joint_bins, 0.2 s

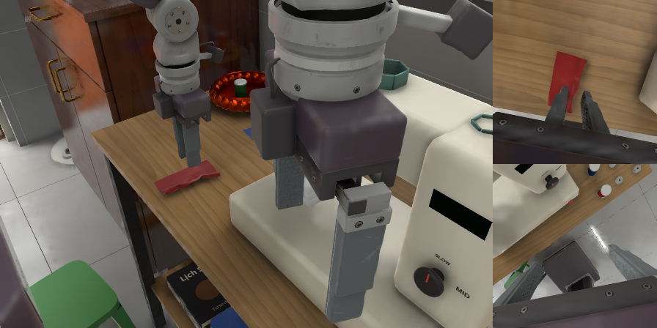R joints 20 10 110 0 60 2, 359 -297 273, 0 0 -100, -38 -93 0, 110. L joints -9 49 96 -3 35 9, 467 132 70, 0 4 -100, -5 -100 -4, 23. Torso joints 650. Camera 180 -468 536, 45 66 -60, 81 -59 -4

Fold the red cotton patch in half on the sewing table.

128 128 128 128 128 128 255 131 126 131 134 125 120 53 128
